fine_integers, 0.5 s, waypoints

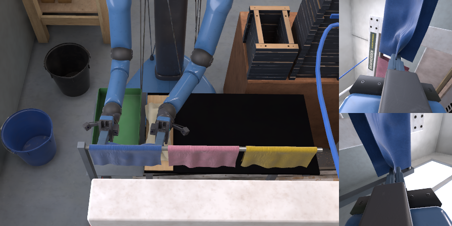R 704 -248 266, 91 -5 42, -42 2 91, 6. L 703 -44 262, 90 -13 42, 42 -6 -91, 2. Base. Camera 1361 -18 1542, -53 1 -85, 0 100 1
70416,-24839,26581,9042,8541,13409,644,70274,-4368,26222,-8300,9639,-15046,247,0,0,0

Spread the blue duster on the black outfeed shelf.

66707,-24634,29431,10336,9797,12809,583,66416,-4169,29054,-9551,11024,-14401,0,19,3,-1
